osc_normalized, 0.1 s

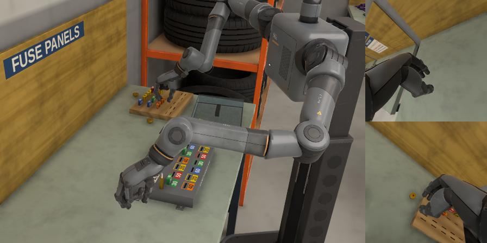R 488 -299 121, 1 0 -100, 90 -44 1, 24, tips 17 26 124, 25 67 124, 6 66 124, -13 40 66. L 668 436 169, -1 1 -100, -98 -17 1, 30, tips 17 -24 124, 26 -70 125, 6 -70 124, -13 -40 67. Base. Camera 739 1327 872, -18 -87 -46, -98 18 5

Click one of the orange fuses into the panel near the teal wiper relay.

[-0.014, -0.149, -0.005, 0.003, 0.005, -0.008, 0.50, 0.000, 0.000, 0.000, 0.000, 0.000, 0.000, 0.000, 0.000, 0.000, 0.000, 0.000, 0.000, 0.000, 0.000, 0.000, 0.000, 0.000, 0.000, 0.36, 0.000, 0.000, 0.000, 0.000, 0.000, 0.000, 0.000, 0.000, 0.000, 0.000, 0.000, 0.000, 0.000, 0.000, 0.000]
